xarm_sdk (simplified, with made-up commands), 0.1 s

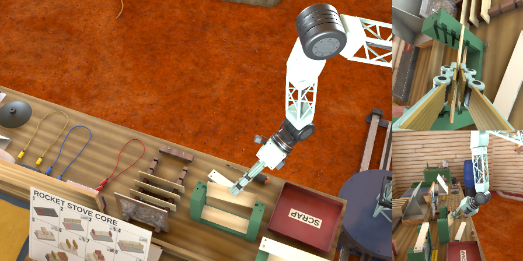R 698 485 157, 45 64 -63, 0 -70 -71, 4. Base. Camera 539 1312 1822, 20 -51 -84, -93 -36 0
arm.set_servo_cartesian([698.1, 485.2, 157.1, -131.4, -18.5, -19.5])
arm.set_gripper_position(18)
base.move(0.0, 0.0, 0.0)

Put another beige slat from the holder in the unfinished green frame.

arm.set_servo_cartesian([699.0, 492.4, 150.1, -131.4, -19.7, -20.6])
arm.set_gripper_position(0)
base.move(0.2, 0.0, 0.0)
